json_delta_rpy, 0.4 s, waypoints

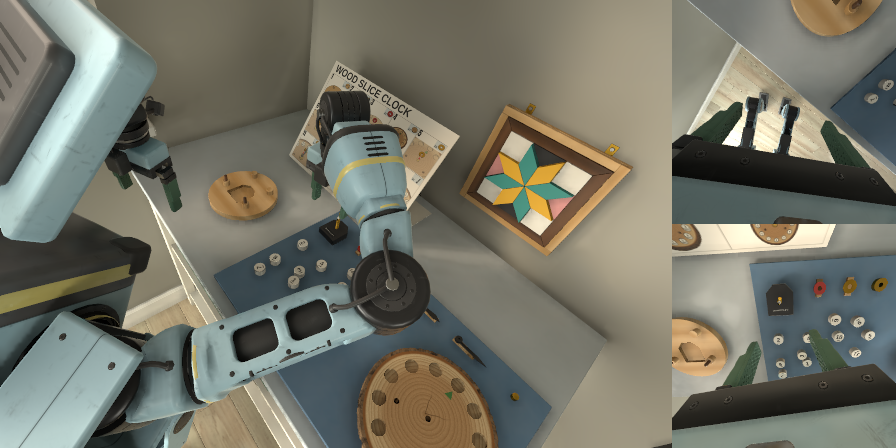R 548 -319 139, -1 0 -100, -28 -96 0, 68. L 370 -17 161, 0 0 -100, 0 -100 0, 110. Base. Camera 61 -487 624, 66 20 -73, 41 -91 12

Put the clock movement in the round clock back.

{"right": {"position": {"x": 42.5, "y": -13.1, "z": -41.3}, "rotation": {"roll": 0.2, "pitch": -0.6, "yaw": -10.2}}, "base": {"forward": -0.1, "left": -0.1, "turn_left": 0.0}}
